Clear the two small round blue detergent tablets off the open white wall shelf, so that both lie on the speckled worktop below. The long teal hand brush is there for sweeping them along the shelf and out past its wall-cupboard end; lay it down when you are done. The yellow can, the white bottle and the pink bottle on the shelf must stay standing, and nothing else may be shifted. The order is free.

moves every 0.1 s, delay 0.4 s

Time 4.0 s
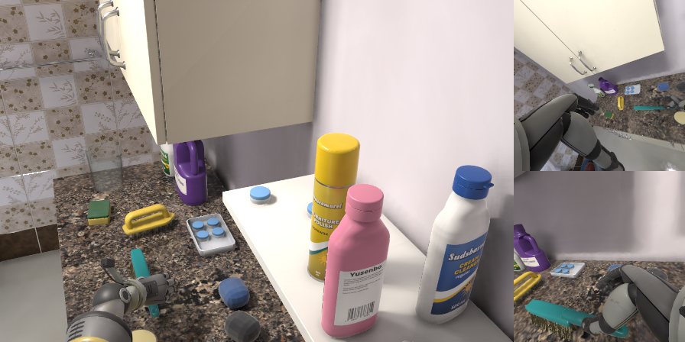C530 R441713489471564571593500537051t513508604i517571606m504571605r490572602l476573592e426684370 L366579467500600500460500408081t513510603i518411604m503411605r489410602l476412586e284566460

R501500500
hold
R501499500
Re502498500
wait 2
R498510503t500502500i500498500m500498500r500498500l500498500
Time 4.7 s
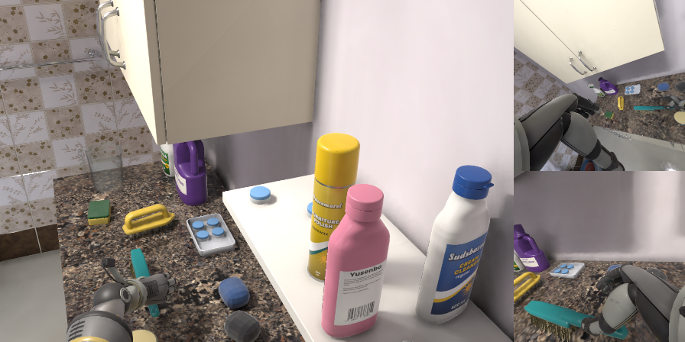C530 R441713489472564571593500537051t513508604i517571606m504571605r490572602l476573592e426684370 L366579467500600500460500408081t513510603i518411604m503411605r489410602l476412586e284566460

R497521507t500506500r500495500l500495500
R495528510t501519497i500491499m500495499r500495500l500495500
R495530511t500502500i500498500m500498500r500498500l500499500
R495528510t500499500i500497500m500495500r500497500l500498500e487509513
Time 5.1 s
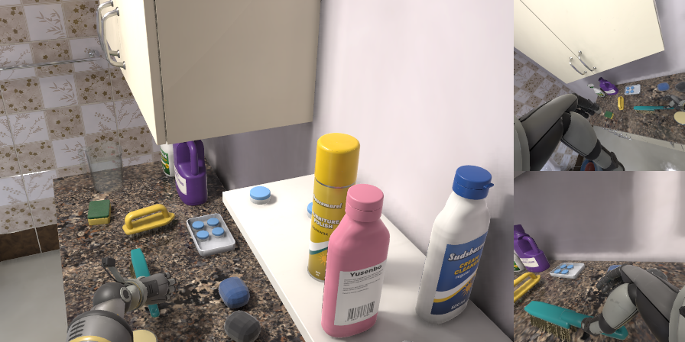C530 R441713489472564571593500537051t513508604i517571606m504571605r490571602l477573592e426684370 L366579467500600500460500408081t513510603i518411604m503411605r489410602l476412586e284566460

R496522508t500500501i500498500m500500501r500497500l500497500e490507511
R498512504t501514498i500492499m500498500e493504507
R499505501t500499500i500499500m500498500e497501502
R501501500
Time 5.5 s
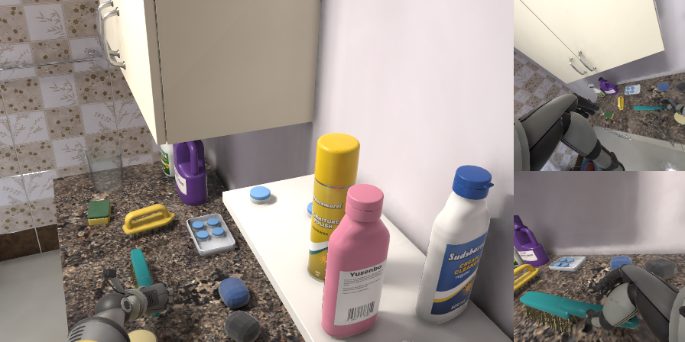C530 R439725493471564571593500537037t513517604i517566605m504567605r490567602l476569592e421688375 L366579467500600500460500408081t513510603i518411604m503411605r489410602l476412586e284566460

Rt499496501i500499500r500498500l500499500
Rt500498500i500494500m500496500r500495500l500496500
Rt500499500i500491500m500493500r500492500l500492500
Ri500495500m500490500r500493500l501490500
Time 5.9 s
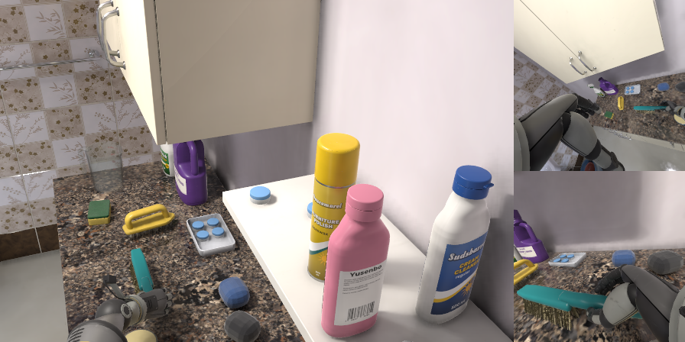C530 R438730495472564571593500537030t513520604i517562605m504564605r490564602l476565592e418690378 L366579467500600500460500408081t513510603i518411604m503411605r489410602l476412586e284566460

Ri500495500m500495500r500495500l501495500
Ri500496500m500495500r500495500l500496500
Rt500506499i500497499m500499499
Rt501519496i500491497m500496498
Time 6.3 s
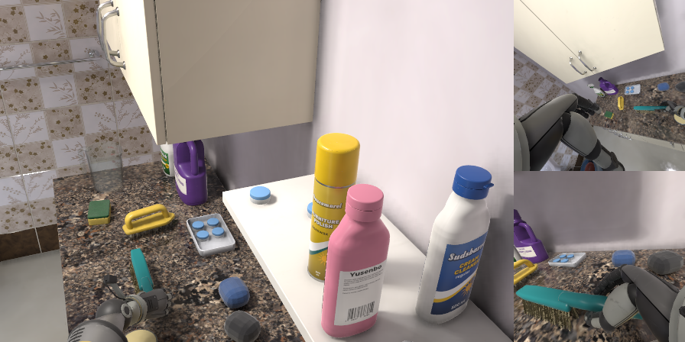C530 R438730495472564571593500537028t513516604i517556605m504559605r490558602l476559592e418690378 L366579467500600500460500408081t513510603i518411604m503411605r489410602l476412586e284566460

Rt503532489i499485494m500492497
Rt504536483i499479491m500490496r500496500l500496500
Rt504534484i499478490m500490496
Rt504534483i499475489m501487495r500493497l501495500
